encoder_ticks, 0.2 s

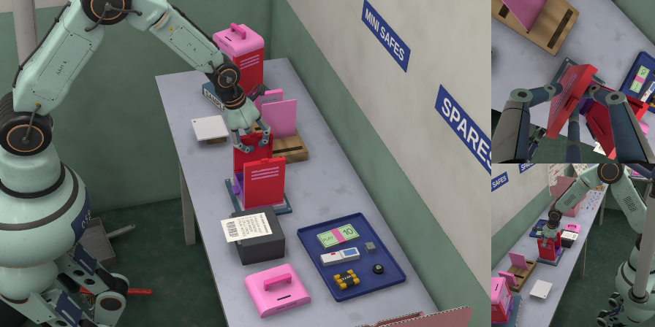R joints -20 24 109 -10 20 96, 508 178 957, 32 9 -94, 37 -93 4, 26, tips 0 -27 146, 14 11 145, -15 10 144. Torso joints 288. Base. Camera 561 -1177 2057, -4 75 -65, 100 6 0
1826,2326,3292,1932,2280,3140,26,0,-27,146,14,11,145,-15,10,144,288,0,0,2048

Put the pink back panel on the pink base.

1825,2326,3292,1932,2281,3141,32,0,-24,147,21,13,146,-20,12,147,288,0,0,2048
